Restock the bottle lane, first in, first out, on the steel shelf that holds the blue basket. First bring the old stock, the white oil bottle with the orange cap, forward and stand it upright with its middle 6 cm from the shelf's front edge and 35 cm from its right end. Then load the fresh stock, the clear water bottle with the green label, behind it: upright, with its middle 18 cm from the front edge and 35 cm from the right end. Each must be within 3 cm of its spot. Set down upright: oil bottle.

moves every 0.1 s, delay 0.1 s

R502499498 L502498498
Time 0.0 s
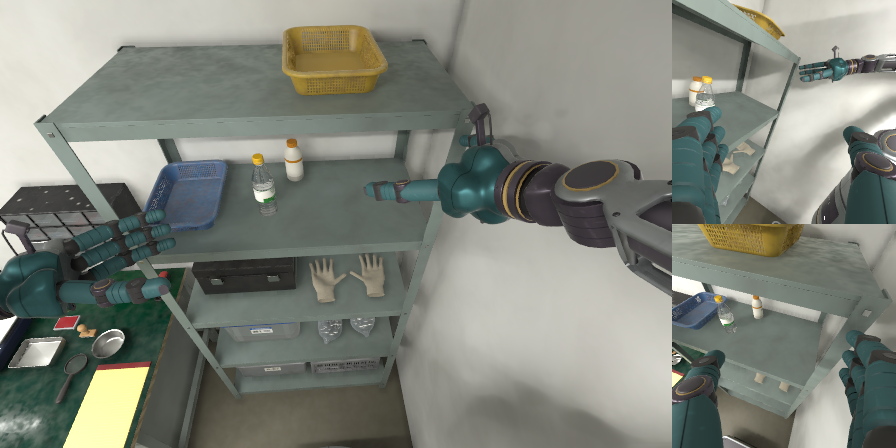C546 R546604388469550581592494539201t500381732i537616735m500616735r463616735e578530210 L411625350591507542542467415202t500620732i537383734m500383734r463383734e382540251

hold
Le496503496
L501498499e493504493
R501498499 Le493504492
Le493504492
Le493504492
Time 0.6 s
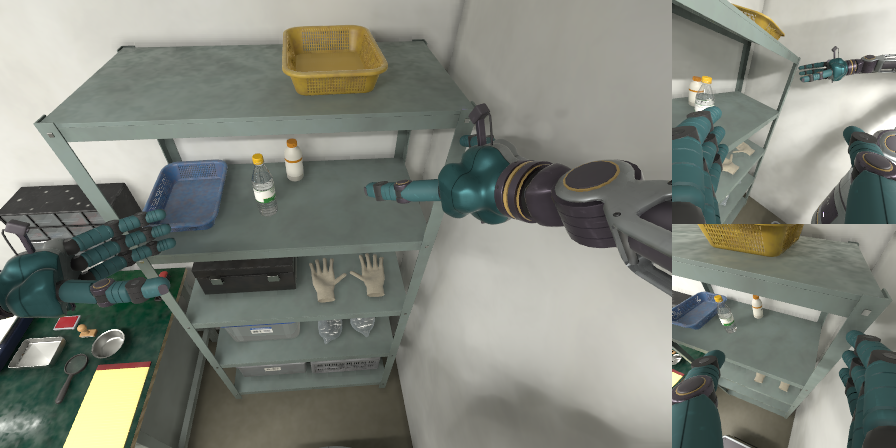C546 R546604388469550581592494539201t500381732i537616735m500616735r463616735e578530210 L411625350591507541541467415202t500620732i537383734m500383734r463383734e380542248

Le493505491
Le493505491
Le493505490
R502498498 Le492506490
Le491507489
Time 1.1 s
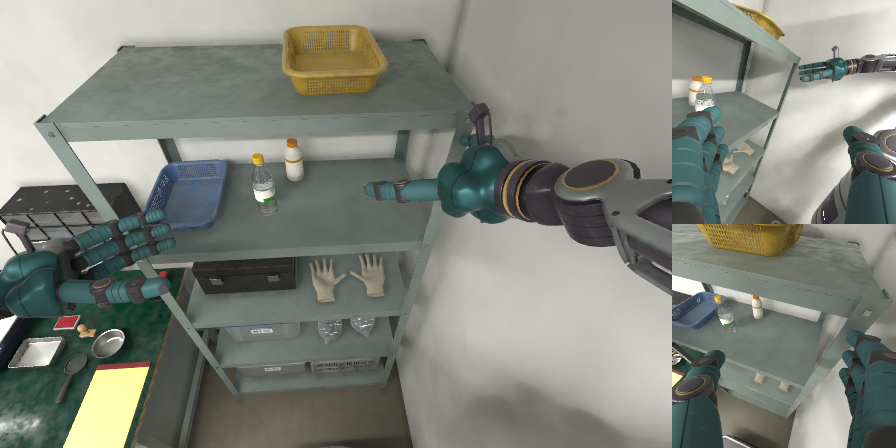C546 R546604388469550581592494539201t500381732i537616735m500616735r463616735e578530210 L411625350591507541541467415202t500620732i537383734m500383734r463383734e377544243

L501498498e490507488
Le490508487
Le490509486
Le489510485
Le487511484
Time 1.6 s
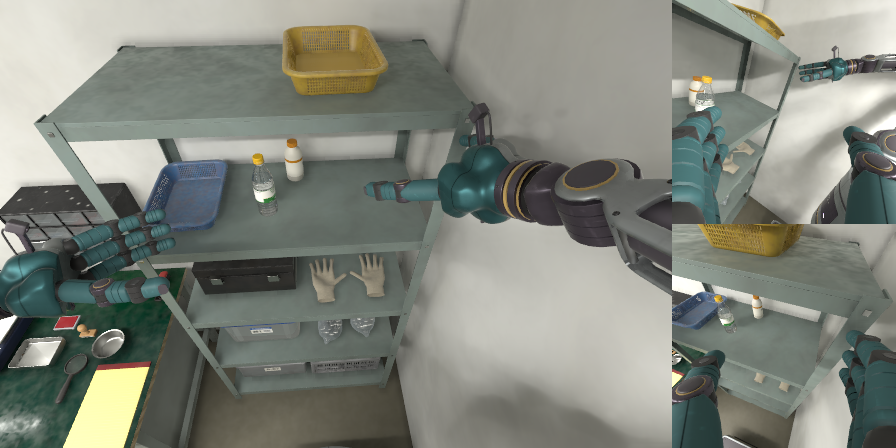C546 R546604388469550581592494539201t500381732i537616735m500616735r463616735e578530210 L411625350591507541541466415202t500620732i537383734m500383734r463383734e372548237

Le486513483
L501498498e486514482
L501498499501499500500e486516482
L501497498e486517481
Le489514485
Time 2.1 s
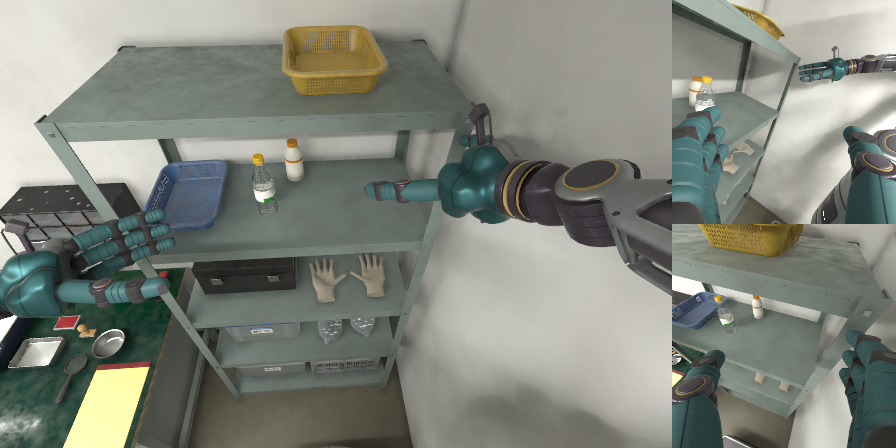C546 R546604388469550581592494539201t500381732i537616735m500616735r463616735e578530210 L411625350591507541541467415202t500620732i537383734m500383734r463383734e367554230

hold
hold
hold
L508502503501499500500t500496500i500504500m500504500r500504500
L514506508503499500500t500490500i500510500m500510500r500510500
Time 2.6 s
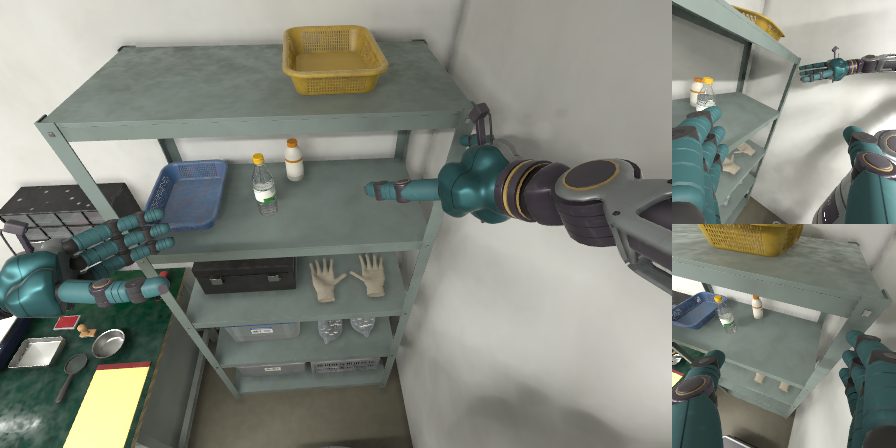C546 R546604388469550581592494539201t500381732i537616735m500616735r463616735e578530210 L411625350591507542542467415202t500620732i537383734m500383734r463383734e364557226

L524511514505497499500t500488500i500512500m500512500r500512500
L530515520506496499500t500490500i500511500m500511500r500511500
L537519524506494500500t500492500i500511500m500511500r500511500
L539521528507492501500t500494500i500511500m500511500r500511500
L541521529507491502500t500494500i500511500m500511500r500511500e476533507
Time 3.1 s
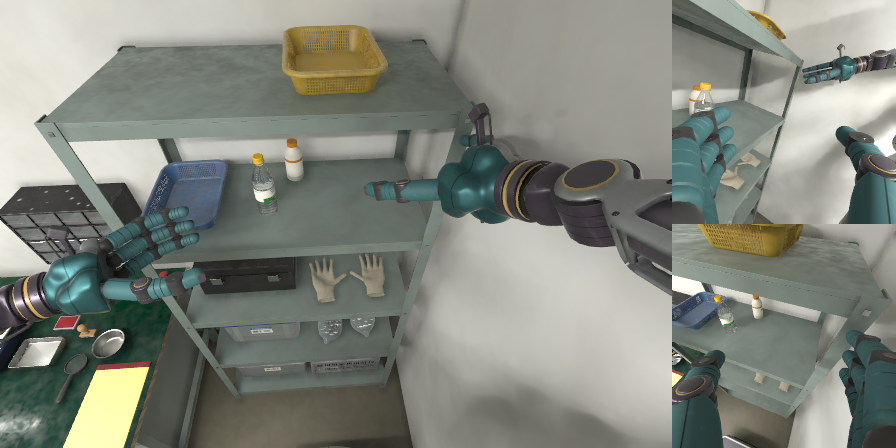C546 R546604388469550581592493539201t500381732i537616735m500616735r463616735e578530210 L424632359589500545544474414177t500605732i537400735m500400735r463400735e355567229

L540520530506491502500t500493500i500511500m500511500r500511500e475537510
L539519531506490503500t500492500i500511500m500511500r500511500
L537519531505489504500t500491500i500511500m500511500r500511500
L534517529504489505500t500491499i500511500m500511500r500511500e482540516
L531514526503489505500t500491499i500512500m500512500r500512500e484541515
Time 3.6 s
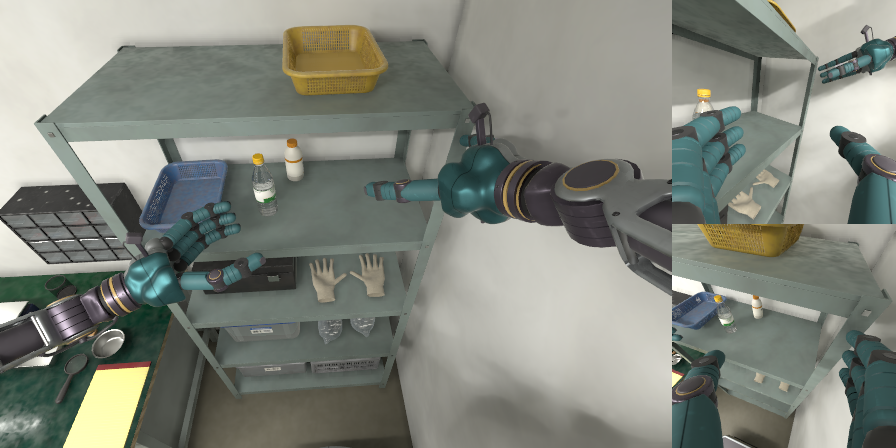C546 R546604388469550581592494539201t500381732i537616735m500616735r463616735e578530210 L444643377583493556555486418149t500595733i537417735m500417735r463417735e339593238

L527511522502491505500t500490499i500512500m500512500r500512500e486543514
L520508515501493504500t500490500i500505500m500505500r500505500e489540509
L513505510500494503500t500489500i500504500m500504500r500504500e492535504
L510504508500495503500t500489500
L510504509501496502500t500499500i500501500m500501500r500501500
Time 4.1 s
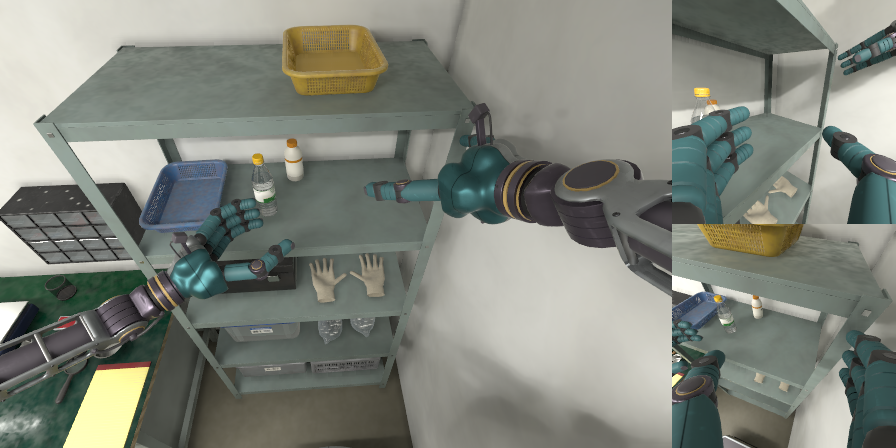C546 R546604388469550581592494539201t500381732i537616735m500616735r463616735e578530209 L457650389575494566566494425120t500579732i537431735m500431735r463431735e331619246

L511504510501496502500t500492500i500506500m500506500r500506500
L511505510501496502500t500498500i500501500m500501500r500501500
L513504505t500495500e499578501
L512503502500498501500t500497500i500498500m500498500r500498500e504587499
L505501504500497501500e510585499
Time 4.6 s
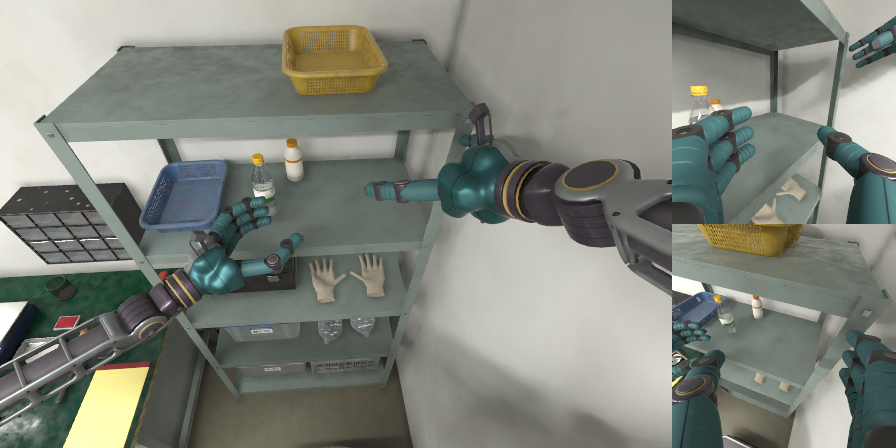C546 R546604388469550581592494539201t500381732i537616735m500616735r463616735e578530209 L462652393572495569569497428112t500573732i537434735m500433735r463433735e330643248

L502500507501496501500e512569502
L502501508501496500500
L505501507500497500500
L506501506500497500500
L507501505501497501500
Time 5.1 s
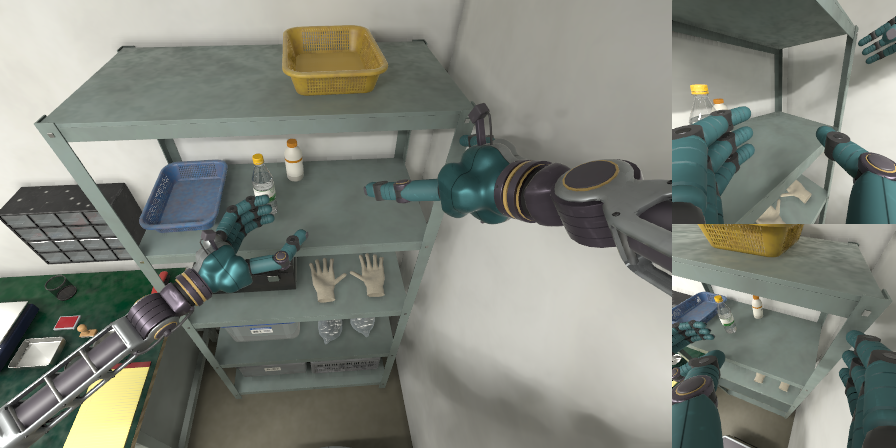C546 R546604388469550581592494539201t500381732i537616735m500616735r463616735e578530210 L464654398569496573573499431110t500571732i537433735m500433735r463433735e335673250

L507501504501497501500e513533509
L507501504
L506501505500498500500
L506501506500497501500
L510504511500495502500e520536518
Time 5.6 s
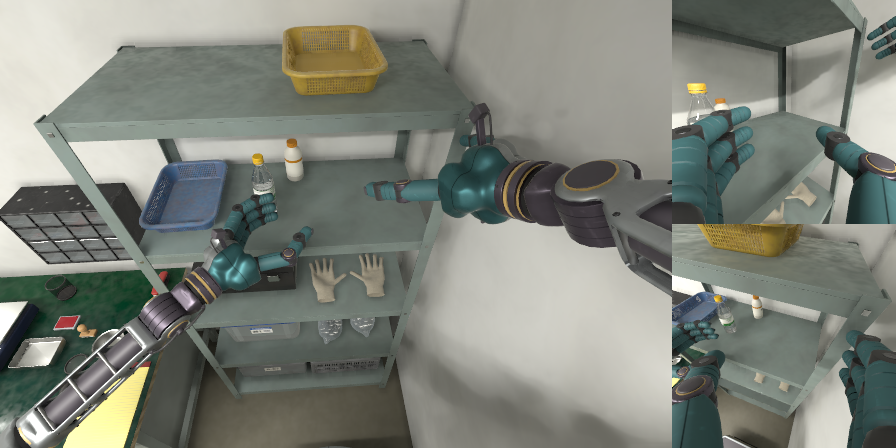C546 R546604388469550581592494539201t500381732i537616735m500616735r463616735e578530209 L467655401566496575575500434110t500571732i537433735m500433735r463433735e340688254

L517506520501492503500e531546531
L521508526501489503500e538550540
L523509531500486503500e542545548
L524510536499483503500e543534556
L522508538498481503500e542520563
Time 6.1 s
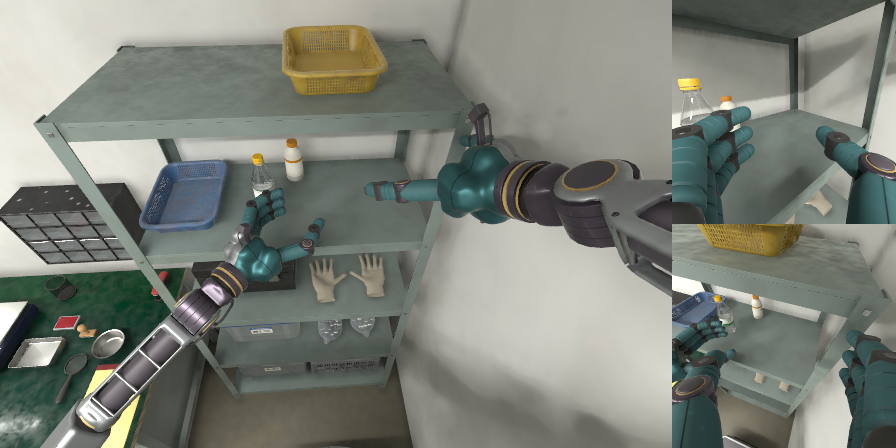C546 R546604388469550581592494539201t500381732i537616735m500616735r463616735e577530209 L475659413554498584584505446110t500571732i537433735m500432735r463432735e355707270

L519506536497480502500e539508566
L514504533496480502500e535495567
L511503532496480501500e532482568
L508501531495481501500e529470567
L506500530495481500500e529461566
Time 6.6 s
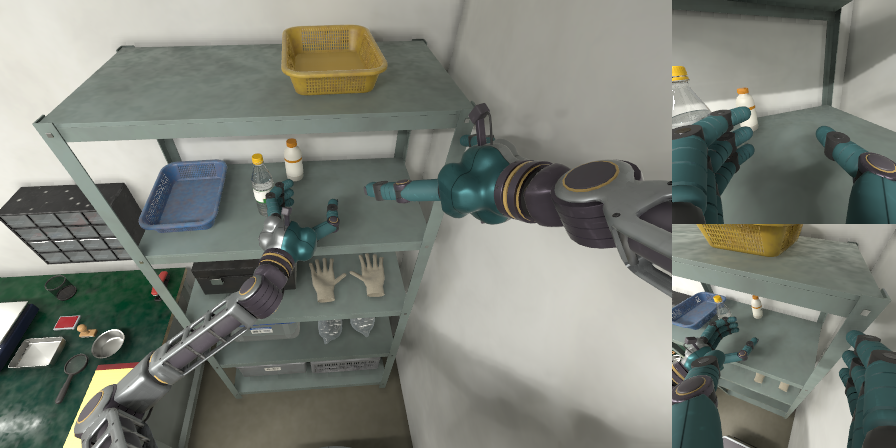C546 R546604388470550581592494539201t500381732i537616735m500616735r463616735e577530209 L482664432524505597597507475110t500571732i537432735m500432735r463432735e372708303

L503499529495481500500e531458563
L501498528495481499500e536460558
L500497527494481499500e539461553
L499496526494481498500e544466547
L498496524494481498500e549477540
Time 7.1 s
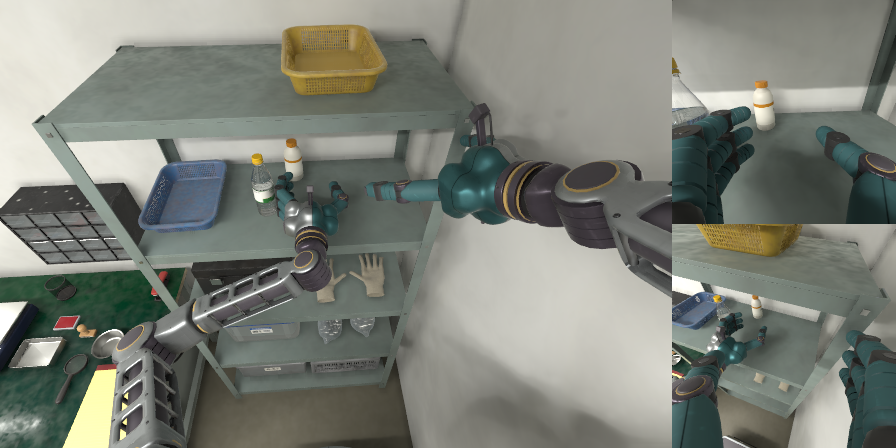C546 R546604387469550581592494539201t500381732i537616735m500616735r463616735e577530208 L482665449492513599600505507110t500571732i537432735m500432735r463432735e388690332

L498496524494481498500e552484534
L498495523494482497500e553485530
L499494522495482497500e553483527
L499495519496483497500e550484522
L499495516497485497500
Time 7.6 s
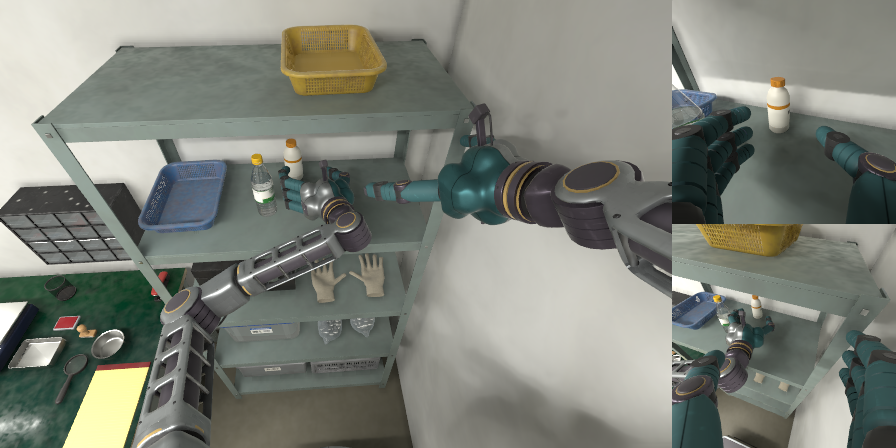C546 R546604387470550581592494539201t500381732i537616735m500616735r463616735e577530208 L479664463459525588591502542110t500571732i537432735m500432735r463432735e419678351

L499495512497489497500
L499496508498493498500
L498496504500496499500
hold
hold
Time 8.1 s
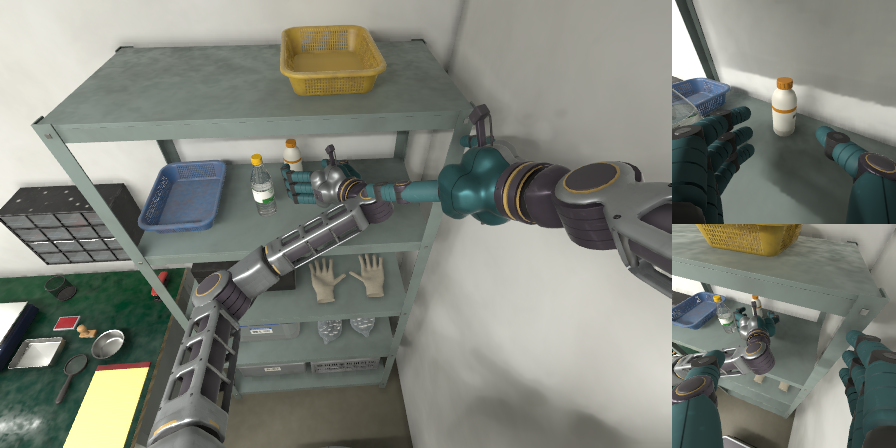C546 R546604387469550581592494539201t500381732i537616735m500616735r463616735e576530208 L478663468446530579583500556110t500571732i537432735m500432735r463432735e430674354

hold
hold
hold
L499497498
L498496497
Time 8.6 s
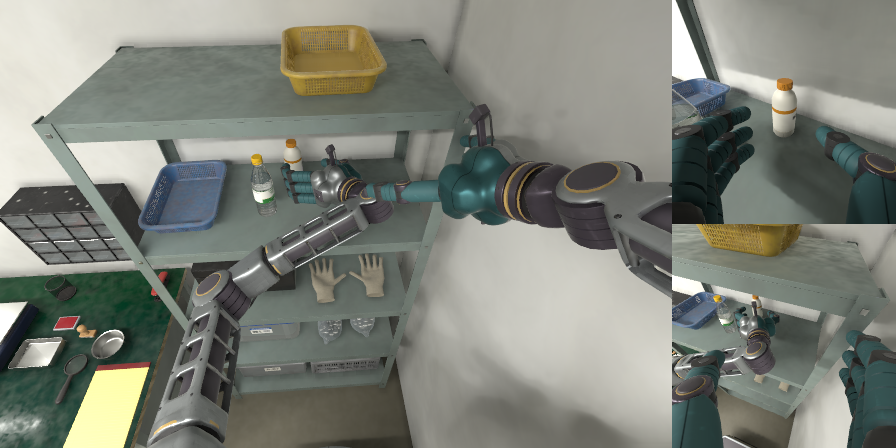C546 R546604387469550581592494539201t500381732i537616735m500616735r463616735e577530208 L479663468447529579583500556110t500571732i537432735m500432735r463432735e430674354

L497496497
hold
hold
hold
L496500504
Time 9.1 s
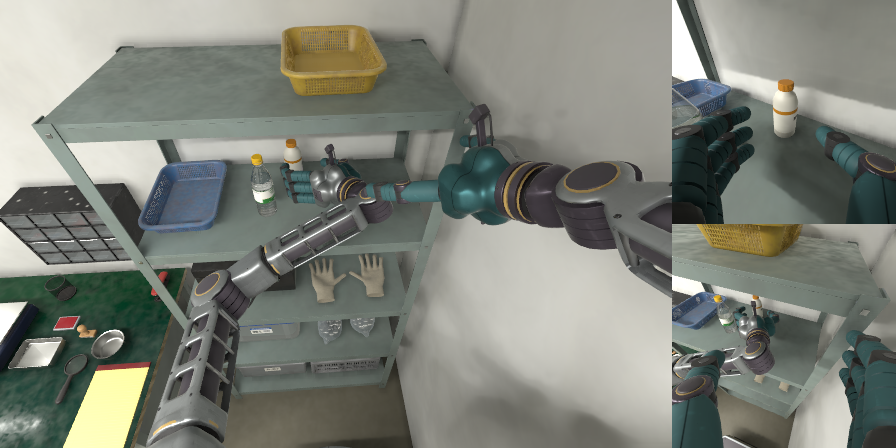C546 R546604387469550581592494539201t500381732i537616735m500616735r463616735e577530208 L478663468447529579583500556110t500571732i537432735m500432735r463432735e429674354

L492502509
L487505517
L483506522t500497500i500503500m500503500r500503500e496502499
L480506527500501500500t500495500i500505500m500505500r500505500e495502499
L479506527t500493500i500507500m500507500r500507500e494501499
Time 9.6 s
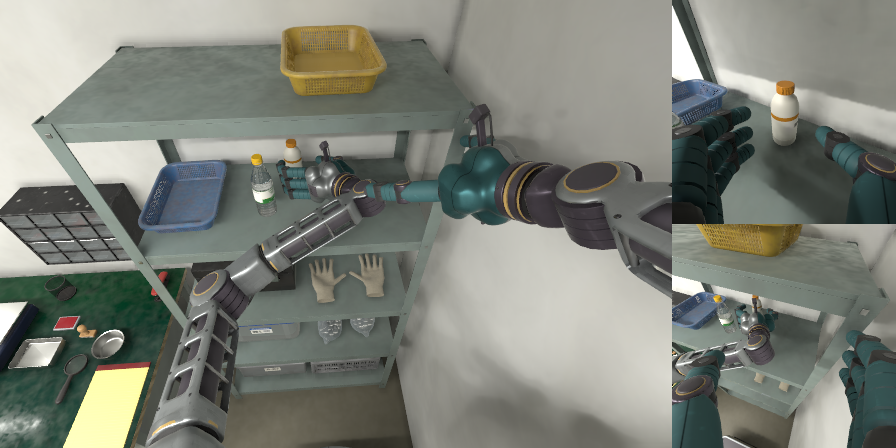C546 R546604387469550581592494539201t500381732i537616735m500616735r463616735e577530208 L473665477446529579582500557108t500570732i537434735m500434735r463434735e428673354

L481503524t500495500e494499499
L484500519t500493500i500507500m500507500r500507500e495500499
L488498513t500495500
L491499508t500495500i500505500m500505500r500505500
L495498503t500495500i500505500m500505500r500505500
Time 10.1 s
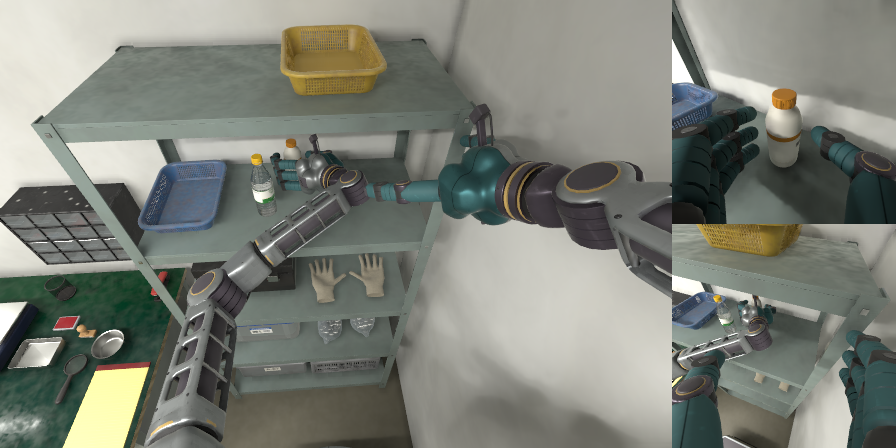C546 R546604387469550581592494539201t500381732i537616735m500616735r463616735e577530208 L465667488446529579583500556089t500561732i537443735m500443735r463443735e427672354

L497498500t500495500
Lt500497500i500502500m500502500r500502500
Lt500491498i500505499m500505499r500505499
Lt500496500i500505500m500505500r500505500
Lt500491500i500510500m500510500r500510500
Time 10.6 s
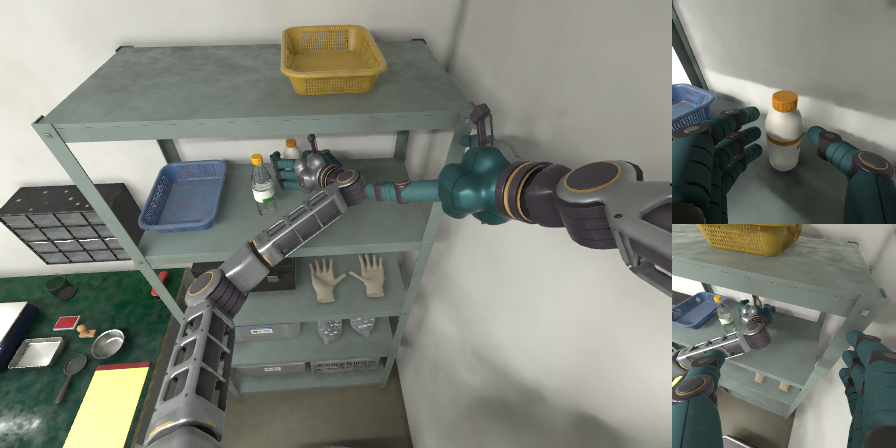C546 R546604387469550581592494539201t500381732i537616735m500616735r463616735e577530208 L465667489447529580583500556075t500553731i537449734m500449734r463449734e426672354

Lt500489501i500512500m500512500r500512500
Lt500489500i500511500m500511500r500511500
Lt500493498i500503499m500503499r500503499
Lt500486496i500505498m500507498r500505498
Lt500477493i500509497m500512497r500510497
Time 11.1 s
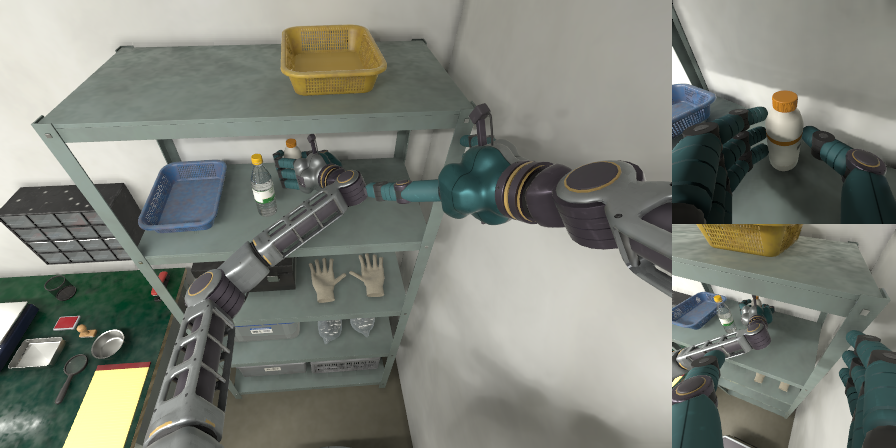C546 R546604387469550581592494539201t500381732i537616735m500616735r463616735e577530208 L465667489447529580583500555058t500544732i537461734m500458735r463459734e426672354

Lt500478493m500514496r500511497
L499494498t500476493i500512498m500517496r500514497
L499490498
L499484498500500500500
L499483498
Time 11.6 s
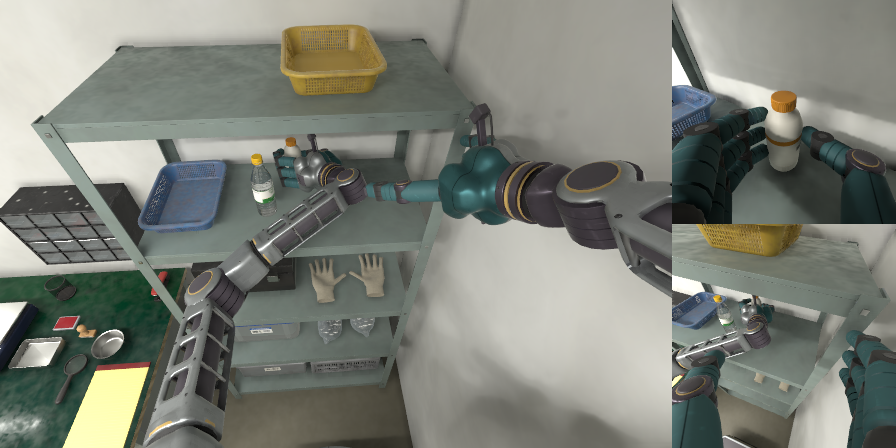C546 R546604387469550581592494539201t500381732i537616735m500616735r463616735e577530208 L465664489447529580583500555055t500542731i537462734m500459734r463462734e426671355

L499487498
Lt500478494m500515497r500511498
hold
Lt500480495i500509498m500514497r500510498
Lt500481495r500509498
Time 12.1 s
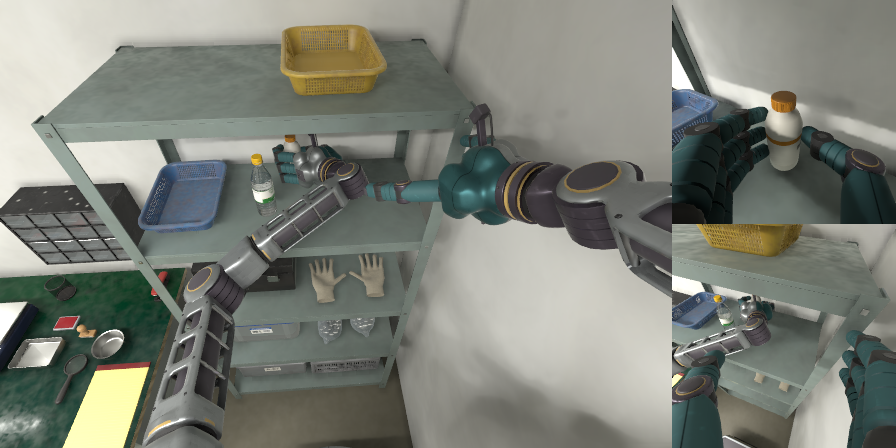C546 R546604387469550581592494539201t500381732i537616735m500616735r463616735e577530208 L465662489447529579583500555055t500542731i537463734m500459735r463462734e426669355

L498497498500502500500t500482495i500508498m500513497
L498497499500506500500r500508498
L497497499501510500500t500483495
L498497499501513500500m500512497
L502497497500516500500e467514486
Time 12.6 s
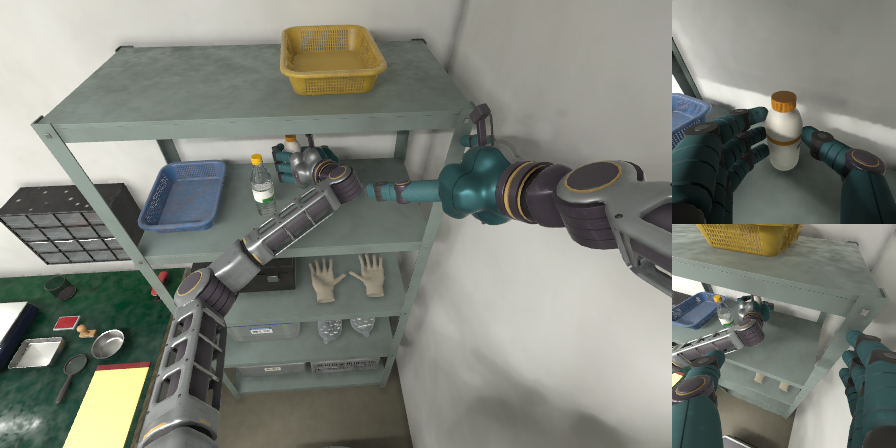C546 R546604387469550581592494539201t500381732i537616735m500616735r463616735e577530208 L465662489455529584588501547055t500542731i537462734m500459735r463462734e420670353

L507497494500518500500
L515497487501519499500
L522496479501519499500
L527496469501518500500e472515482
L528496461500517500500e474514482
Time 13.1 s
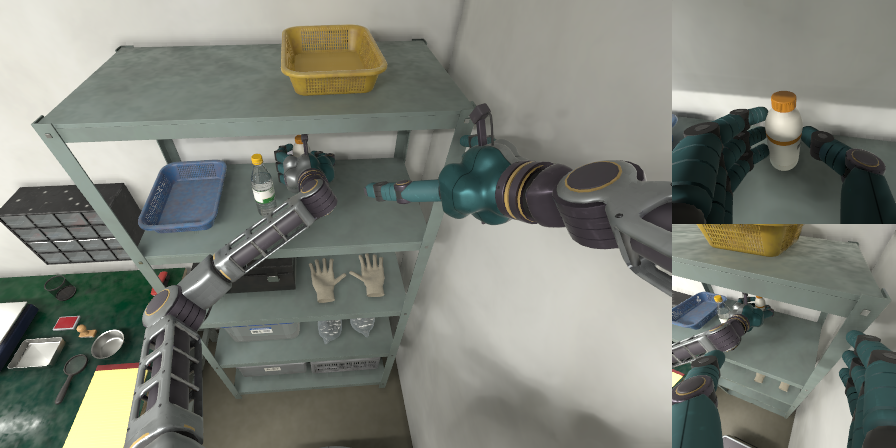C546 R546604387469550581592494539201t500381732i537616735m500616735r463616735e577530208 L474662483484529594599500517055t500542731i537462734m500459735r463462734e403677345

L525497454500516500500e472513480
L520497451500516500500e470512478
L513498448500515500500e467512474
L507498446499515499500e465510471
L502497445499515499500e462508467
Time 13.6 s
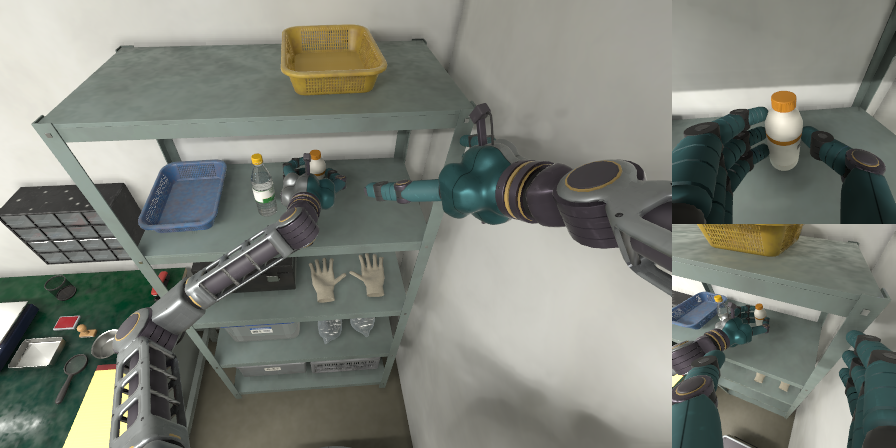C546 R546604387469550581592494539201t500381732i537616735m500616735r463616735e577530208 L486662458510528595599501489055t500542731i537462734m500459735r463462734e388684334

L499498445499514500500e461507465
L497498446500514500500e461505462
L496498446499514500500e461503459
L496498450499513500500e464500460
L496499456499512500500e469499462
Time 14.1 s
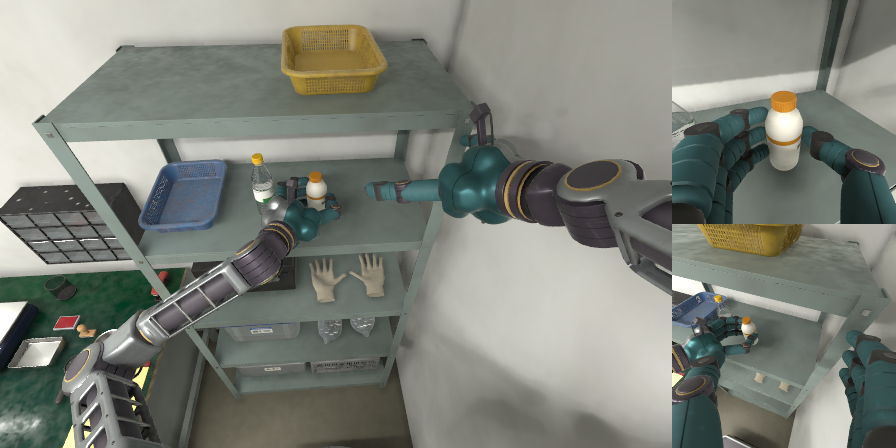C546 R546604387469550581592494539201t500381732i537616735m500616735r463616735e577530209 L486661430533528590594501466055t500542731i537462734m500459735r463462734e368688316

L498505470499509500500
L499510484
L501512495
L501510499500501500500
L500505499
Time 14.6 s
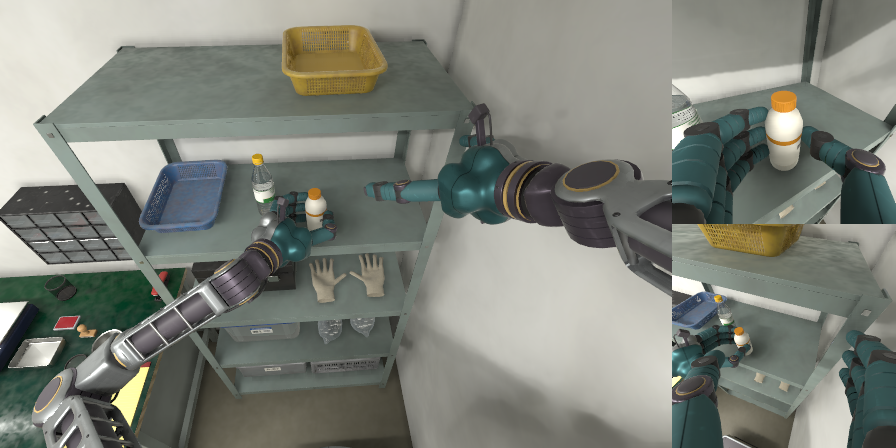C546 R546604388469550581592494539201t500381732i537616735m500616735r463616735e577530209 L485667419542529586590500456055t500542731i537462734m500459735r463462734e359691302

hold
hold
hold
Lt500484496
hold
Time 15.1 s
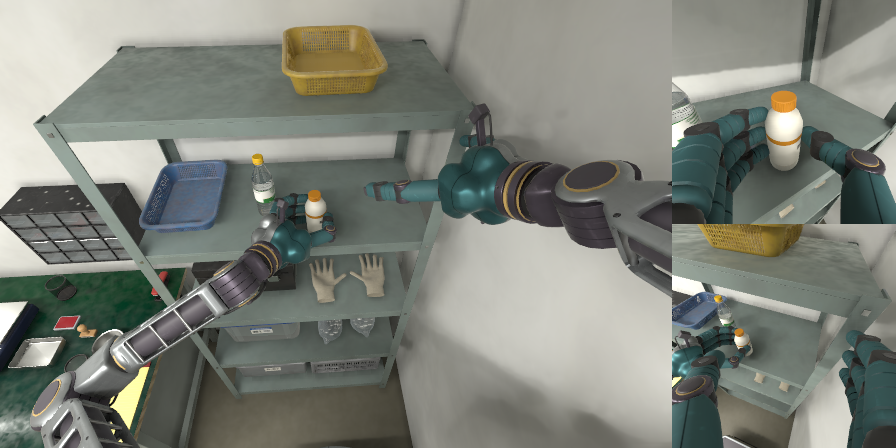C546 R546604387469550581592494539201t500381732i537616735m500616735r463616735e577530209 L485667419542529586590500456055t500542731i537462734m500459735r463462734e359691301

L501498499
L502498499
hold
hold
hold
